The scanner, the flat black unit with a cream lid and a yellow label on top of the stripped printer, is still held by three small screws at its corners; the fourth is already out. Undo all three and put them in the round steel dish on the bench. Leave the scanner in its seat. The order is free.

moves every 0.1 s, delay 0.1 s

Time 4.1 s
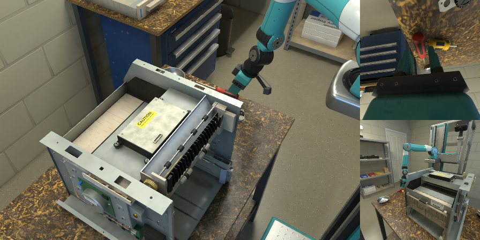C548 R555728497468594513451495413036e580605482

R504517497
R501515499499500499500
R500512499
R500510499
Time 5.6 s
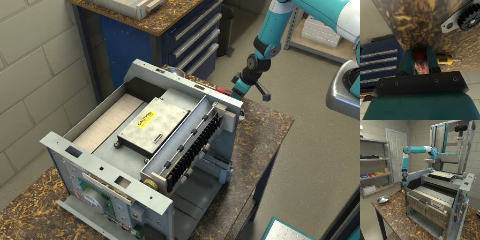C548 R556735496470595510450493414030e580611482

R502477507505494495500
R505476512511488491500
R508479519517483486500
R509484523519481484500
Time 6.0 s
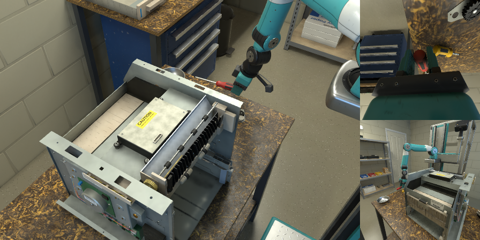C548 R558726500479596519463510407030e577601480

R508485527521479482500
R506483527521478481500
R502480526520478481500
R499477525520478480500
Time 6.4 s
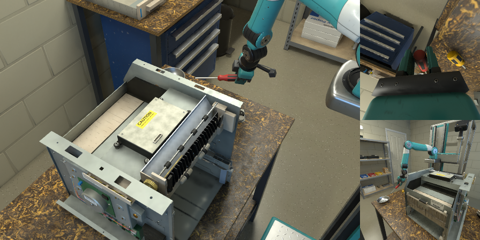C548 R560719511493590542499542409030e570598475

R495476523519478480500
R490475521519478480500
R486473518518477480500
R482472515518477480500
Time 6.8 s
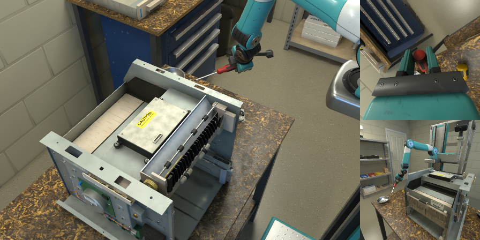C548 R557709520499577564540558429030e562596469

R479472511518478480500
R476473508518478479500
R473473503518478479500
R471474500517479479500
